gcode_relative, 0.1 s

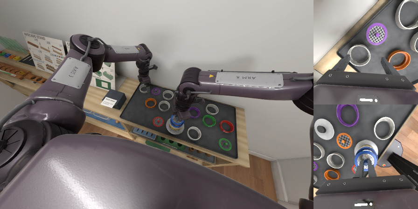R 402 3 132, 0 0 -100, -82 -57 0, 12. L 606 295 64, -1 0 -100, -71 -71 1, 95. Base. Camera 123 26 671, 50 19 -85, 35 -94 0

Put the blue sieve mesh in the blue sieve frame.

T1 G91 G1 X0.0 Y0.0 Z0.0 A0.0 B0.0 C0.0 S7.9
T2 G91 G1 X2.6 Y4.9 Z-1.4
